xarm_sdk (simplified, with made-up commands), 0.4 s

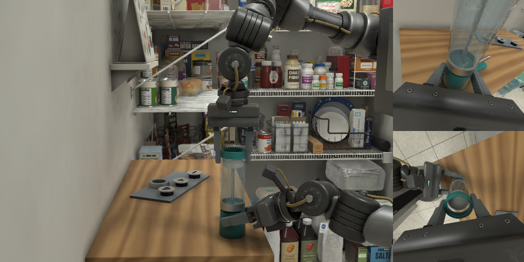R 536 30 180, 0 0 -100, 99 -14 0, 55. L 533 32 41, 75 -54 -37, -58 -81 0, 58. Camera 670 1042 415, -5 -98 -17, -100 5 0
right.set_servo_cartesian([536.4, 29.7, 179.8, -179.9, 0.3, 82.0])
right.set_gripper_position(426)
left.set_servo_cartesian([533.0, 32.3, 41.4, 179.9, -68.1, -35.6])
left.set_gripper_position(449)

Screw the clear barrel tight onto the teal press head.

right.set_servo_cartesian([536.5, 29.1, 179.6, -180.4, -0.1, 28.9])
right.set_gripper_position(349)
left.set_servo_cartesian([532.8, 32.6, 41.6, 180.0, -68.1, -35.5])
left.set_gripper_position(371)
